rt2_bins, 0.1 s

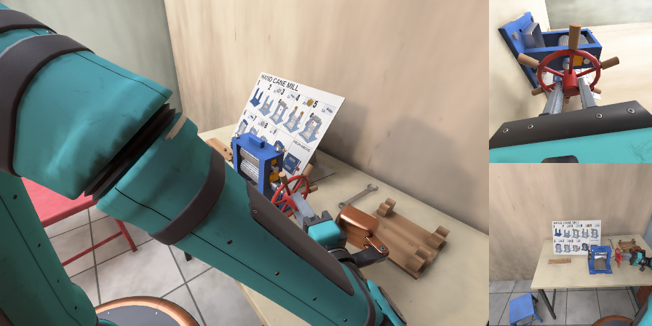R 492 -232 106, 65 76 7, -16 5 99, 29. Camera 134 -351 448, 68 50 -54, 58 -81 -1

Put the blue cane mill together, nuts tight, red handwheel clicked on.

0 128 130 128 128 128 128 255
